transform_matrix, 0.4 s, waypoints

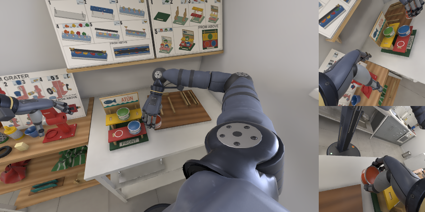R 393 -318 115, 0 -1 -100, -40 92 -1, 59, tips 15 10 125, 21 83 125, 4 84 126, -13 77 122, -28 79 109. L 607 17 213, 0 0 -100, -37 93 0, 96, tips 15 12 123, 21 -106 124, 4 -106 125, -13 -107 122, -28 -104 102. Base. Head -45 44. Camera 108 -59 591, 51 -51 -70, -71 -71 0
right matrix: -0.916 -0.402 -0.002 0.393 -0.402 0.916 -0.009 -0.318 0.005 -0.007 -1.000 0.115; gripper: 0.059; thumb: 0.015 0.010 0.125; index: 0.021 0.083 0.125; middle: 0.004 0.084 0.126; ring: -0.013 0.077 0.122; little: -0.028 0.079 0.109
left matrix: -0.927 -0.374 -0.001 0.607 -0.374 0.927 0.002 0.017 0.000 0.002 -1.000 0.213; gripper: 0.096; thumb: 0.015 0.012 0.123; index: 0.021 -0.106 0.124; middle: 0.004 -0.106 0.125; ring: -0.013 -0.107 0.122; little: -0.028 -0.104 0.102
base: 0.000 0.000 0.000
head: -0.787 0.769

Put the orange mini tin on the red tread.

right matrix: -0.960 -0.281 0.004 0.438 -0.281 0.960 -0.002 -0.199 -0.003 -0.003 -1.000 0.130; gripper: 0.044; thumb: 0.015 0.021 0.124; index: 0.021 0.077 0.125; middle: 0.004 0.079 0.125; ring: -0.013 0.076 0.122
